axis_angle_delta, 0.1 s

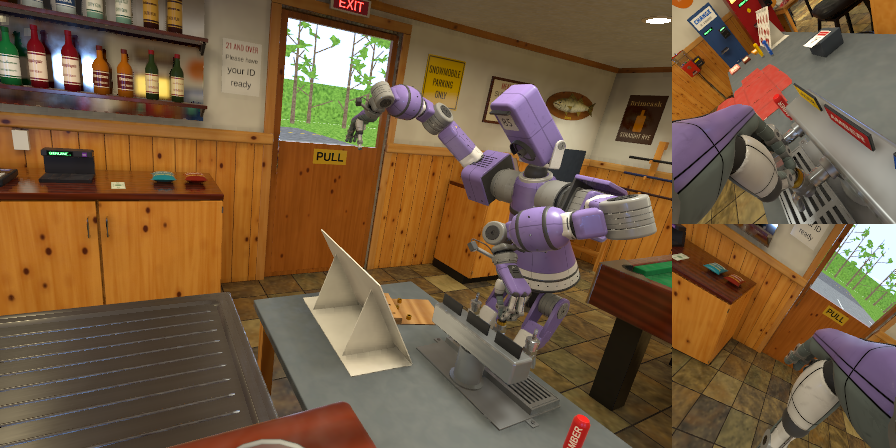R 523 -452 546, 4 -13 -99, -12 -99 12, 96, tips 15 -12 123, 21 106 124, 4 106 125, -12 107 122. L 407 253 192, 2 3 -100, -18 -98 -3, 0, tips 17 -41 121, 22 -53 124, 6 -55 123, -10 -43 56. Base. Camera 1264 805 670, -47 -83 -30, -88 45 12

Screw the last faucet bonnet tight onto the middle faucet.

right position: 0.0 0.0 0.1; rotation: -0.37 -0.92 -0.14 0.1
left position: 0.0 0.2 2.5; rotation: 0.36 -0.42 0.83 0.1; thumb: 0.0 -1.1 -0.3; index: -0.1 0.7 -0.2; middle: -0.1 0.6 -0.2; ring: 0.0 0.0 0.0
base: 0.0 0.0 0.0
